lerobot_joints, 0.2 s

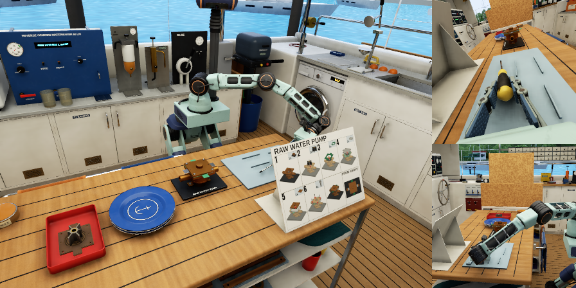R joints -53 77 -26 49 -31 94 -54, 570 193 44, 16 -91 -38, -98 -18 1, 32. Torso joints 237. Base. Camera 1389 -648 745, -75 43 -50, 47 88 5
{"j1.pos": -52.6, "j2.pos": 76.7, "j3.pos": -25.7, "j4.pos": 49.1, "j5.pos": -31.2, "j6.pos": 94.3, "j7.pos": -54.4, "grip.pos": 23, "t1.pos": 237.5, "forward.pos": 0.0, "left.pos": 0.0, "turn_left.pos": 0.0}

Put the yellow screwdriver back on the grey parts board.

{"j1.pos": -52.3, "j2.pos": 78.2, "j3.pos": -25.4, "j4.pos": 48.3, "j5.pos": -30.9, "j6.pos": 93.8, "j7.pos": -53.7, "grip.pos": 0, "t1.pos": 237.5, "forward.pos": -0.1, "left.pos": 0.0, "turn_left.pos": 0.0}
